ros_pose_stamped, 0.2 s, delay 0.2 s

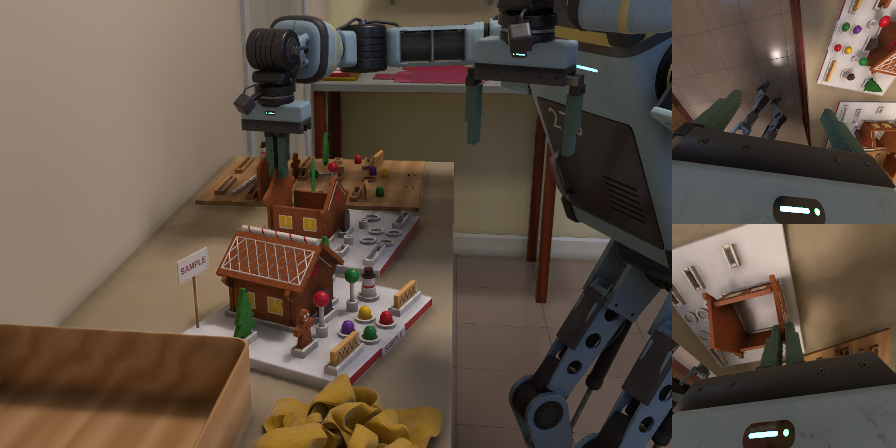R 592 -192 122, -1 -1 -100, 79 -61 0, 6. L 401 271 265, 0 0 -100, 64 -77 0, 110. Base. Camera 920 1105 501, -30 -89 -34, -95 32 -1
right_pose: {position: {x: 0.5917, y: -0.1918, z: 0.1216}, orientation: {x: 0.898, y: 0.439, z: -0.004, w: 0.001}}
right_gripper: {position: 0.0063}
left_pose: {position: {x: 0.4009, y: 0.2715, z: 0.2650}, orientation: {x: 0.940, y: 0.340, z: 0.001, w: 0.001}}
left_gripper: {position: 0.1100}
base: {forward: 0.0000, left: 0.0000, turn_left: 0.000}

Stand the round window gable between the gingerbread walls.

right_pose: {position: {x: 0.5888, y: -0.1897, z: 0.1159}, orientation: {x: 0.898, y: 0.439, z: -0.001, w: -0.002}}
right_gripper: {position: 0.0078}
left_pose: {position: {x: 0.4008, y: 0.2714, z: 0.2649}, orientation: {x: 0.941, y: 0.340, z: 0.001, w: 0.001}}
